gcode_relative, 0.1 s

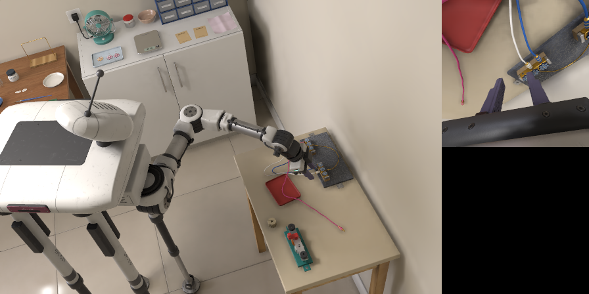R 773 267 80, 43 6 -90, 10 99 12, 40. Base. Camera 810 -920 1623, -20 64 -75, 98 12 -16

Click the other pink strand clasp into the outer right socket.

G91 G1 X7.9 Y-19.7 Z-1.2 A-0.2 B0.0 C-3.2 S39.7
